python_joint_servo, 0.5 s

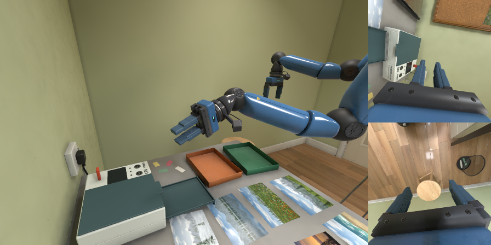R joints -23 47 59 0 -106 23, 638 20 942, 0 0 -100, 0 100 0, 94. L joints 54 12 96 -54 -58 -36, 290 768 980, -17 93 -31, -6 31 95, 24. Torso joints 671. Camera -99 914 1176, 86 -36 -36, -39 -92 -1
right.servo_j([-0.399, 0.817, 1.034, 0.000, -1.851, 0.399])
right.gripper.move(0.094)
left.servo_j([0.946, 0.206, 1.678, -0.940, -1.011, -0.627])
left.gripper.move(0.024)
torso.move(0.671)

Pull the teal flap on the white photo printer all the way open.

right.servo_j([-0.399, 0.821, 1.043, 0.000, -1.864, 0.399])
left.servo_j([0.947, 0.209, 1.692, -0.930, -1.021, -0.644])
torso.move(0.619)
